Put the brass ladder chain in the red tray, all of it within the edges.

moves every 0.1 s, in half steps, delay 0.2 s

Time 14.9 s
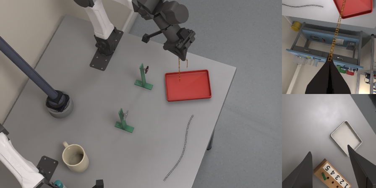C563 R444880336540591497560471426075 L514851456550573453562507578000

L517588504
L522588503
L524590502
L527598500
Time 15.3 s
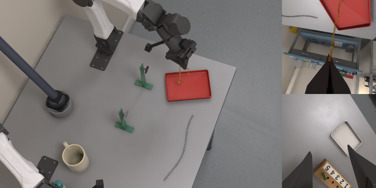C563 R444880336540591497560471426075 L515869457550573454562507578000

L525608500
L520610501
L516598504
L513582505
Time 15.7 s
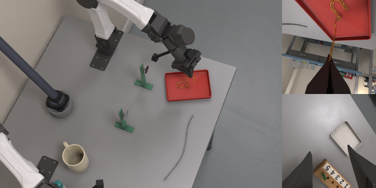C563 R444880336540591497560471426075 L521887457552572454561506579000

L509560504
L503542503500502500520
L501526502
hold
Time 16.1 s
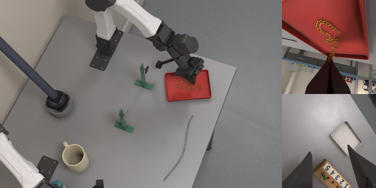C563 R444880336540591497560471425075 L523900457551573454562506579000

hold
hold
hold
L495492503500502502505
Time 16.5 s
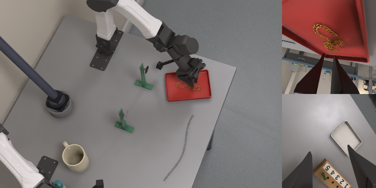C563 R444880336540591497560471425075 L524901457552572454562505579020

L492472506500502502513
L489440510
L494404509497500495508
L499384506
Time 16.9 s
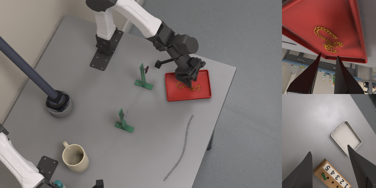C563 R444880336540591497560471425075 L521900459549574455562507578033

L498386508497502495504
L496408509499502498500
L492432508
L493458504
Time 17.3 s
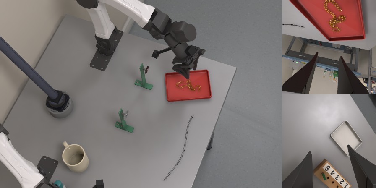C563 R444880336540591497560471426075 L521882460551573454562506579045

hold
hold
hold
hold
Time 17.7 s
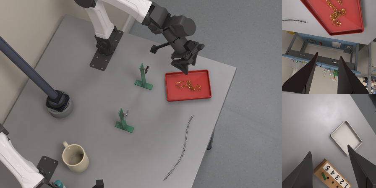C563 R444880336540591497560471426075 L520877461550574455561506579045

hold
hold
hold
hold
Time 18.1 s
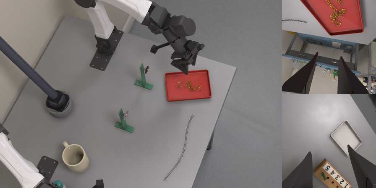C563 R444880336540591497560471425075 L520877461551574455561506579045

hold
hold
hold
hold
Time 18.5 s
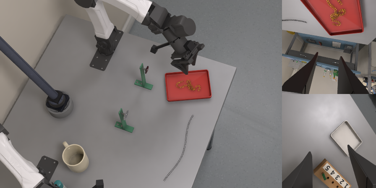C563 R444880336540591497560471425075 L520877461551574455561506579045

done
